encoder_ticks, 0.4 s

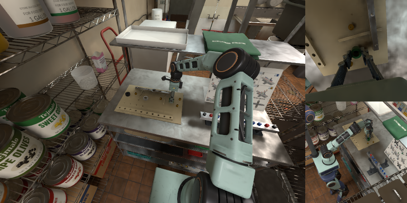R joints 6 57 36 77 -36 56 -54, 608 152 40, 0 0 -100, 100 1 0, 35. Torso joints 423. Base. Camera -4 154 677, 65 16 -75, 24 -97 0
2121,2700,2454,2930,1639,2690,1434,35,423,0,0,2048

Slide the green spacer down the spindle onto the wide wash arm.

2141,2685,2471,2943,1634,2699,1437,0,423,0,0,2048
